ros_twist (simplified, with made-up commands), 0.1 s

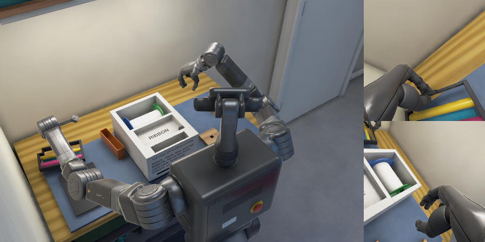R 546 -223 277, 3 -1 -100, 90 43 2, 32, tips 15 23 124, 24 71 126, 7 70 126, -10 40 66, -22 39 60. L 705 352 107, 3 0 -100, -100 3 -3, 3, tips 13 -33 125, 23 -49 125, 7 -53 124, -10 -40 58, -21 -40 53. Base. Camera -500 436 1222, 63 -37 -68, -52 -85 -1

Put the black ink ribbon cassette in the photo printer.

right_twist: {linear: {x: 0.000, y: 0.000, z: 0.000}, angular: {x: 0.00, y: 0.00, z: 0.00}}
right_gripper: {position: 0.032}
right_thumb: {thumb_x: 0.000, thumb_y: 0.000, thumb_z: 0.000}
right_index: {index_x: 0.000, index_y: 0.000, index_z: 0.000}
right_middle: {middle_x: 0.000, middle_y: 0.000, middle_z: 0.000}
right_ring: {ring_x: 0.000, ring_y: 0.000, ring_z: 0.000}
right_little: {little_x: 0.000, little_y: 0.000, little_z: 0.000}
left_twist: {linear: {x: -0.040, y: -0.030, z: 0.118}, angular: {x: 0.13, y: 0.00, z: -0.59}}
left_gripper: {position: 0.000}
left_thumb: {thumb_x: 0.000, thumb_y: 0.000, thumb_z: 0.000}
left_index: {index_x: 0.000, index_y: 0.000, index_z: 0.000}
left_middle: {middle_x: 0.000, middle_y: 0.000, middle_z: 0.000}
left_ring: {ring_x: 0.000, ring_y: 0.000, ring_z: 0.000}
left_little: {little_x: 0.000, little_y: 0.000, little_z: 0.000}
cmd_vel: {linear: {x: 0.000, y: 0.000}, angular: {z: 0.00}}
